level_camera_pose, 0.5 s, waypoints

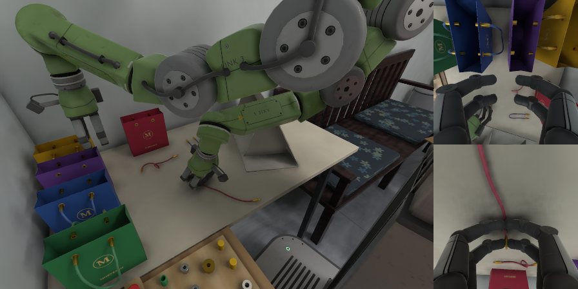R -72 503 486, -25 94 23, -68 -1 -73, 0, tips 18 -8 131, 18 5 131, -18 10 130, -18 -9 131. L -319 309 440, 0 100 0, -53 0 85, 28, tips 19 22 130, 18 -22 130, -18 -22 131, -18 22 131. Base. Camera 509, -1 59 81, 100 2 0
R482626372475594523432499427000t500500500i500500500m500500500r500500500 L420577360500600500447500585028t500500500i500500500m500500500r500500500 B500500500

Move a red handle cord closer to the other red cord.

R482626372475594523432500427025t500487499i500515499m500509500r500489500 Lr500500499
